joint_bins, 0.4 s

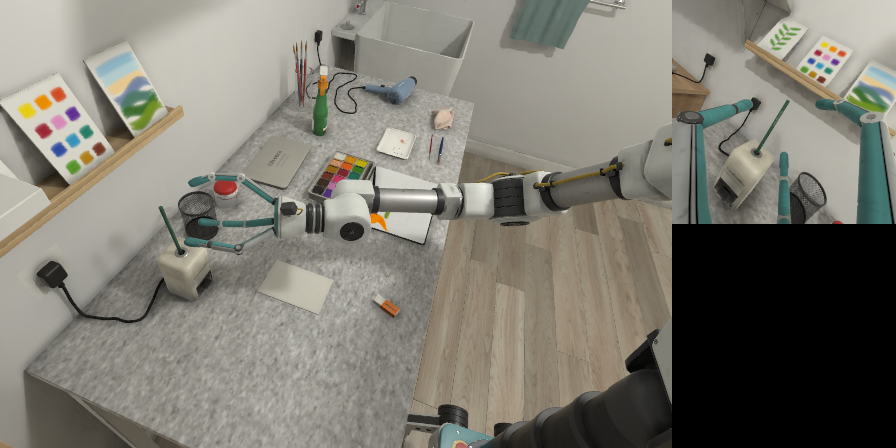R joints 25 29 -29 81 -139 0 -98, 784 -116 222, 94 34 1, 34 -94 4, 108, tips 0 -61 200, 52 30 200, -52 30 200. Torso joints 401. Camera 449 303 749, 12 -68 -73, -96 -27 10

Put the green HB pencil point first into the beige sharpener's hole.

110 132 142 149 130 136 122 158 128 128 128 128 128 128 128 128 128 128
